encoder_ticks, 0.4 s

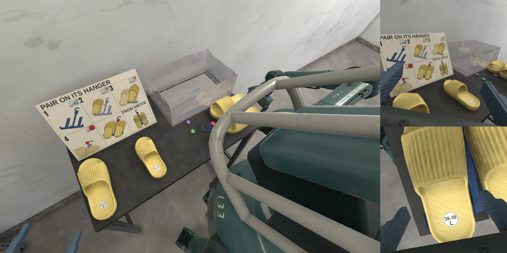R joints 67 116 -100 107 -70 55 -86, 206 -532 86, 11 25 -96, 91 -42 0, 100. L joints 10 28 37 108 -72 93 -55, 417 323 313, 48 -87 -7, -87 -47 -12, 110. Torso joints 428. Base. Camera 151 150 830, 29 -46 -84, -81 -58 4
2805,3373,912,3263,1253,2676,1064,100,2165,2366,2468,3276,1225,3103,1421,110,428,0,0,2048

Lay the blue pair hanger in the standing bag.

2792,3298,814,3206,1270,2566,1031,100,2165,2366,2468,3276,1225,3103,1420,110,428,0,0,2048
